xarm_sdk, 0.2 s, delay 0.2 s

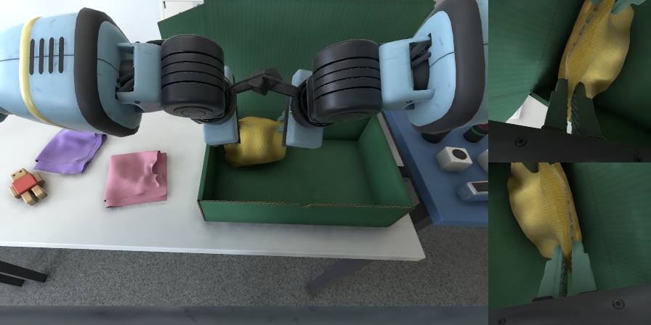R 533 -76 921, 53 17 -83, 85 -11 52, 7. L 538 21 924, 53 -17 -83, -85 -9 -52, 6. Base. Head 0 54. Camera 201 0 1259, 58 0 -81, 0 -100 0
right.set_servo_cartesian([533.2, -76.4, 921.3, 148.1, -11.5, 89.8])
right.set_gripper_position(55)
left.set_servo_cartesian([538.2, 20.8, 923.5, -147.9, -11.2, -90.7])
left.set_gripper_position(49)
base.move(0.0, 0.0, 0.0)
head.move(0.1, 54.4)

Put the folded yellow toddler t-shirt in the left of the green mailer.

right.set_servo_cartesian([506.7, -75.7, 897.8, 151.8, -11.4, 89.4])
right.set_gripper_position(41)
left.set_servo_cartesian([511.8, 20.9, 899.9, -151.3, -11.3, -90.9])
left.set_gripper_position(31)
base.move(-0.1, -0.1, 0.0)
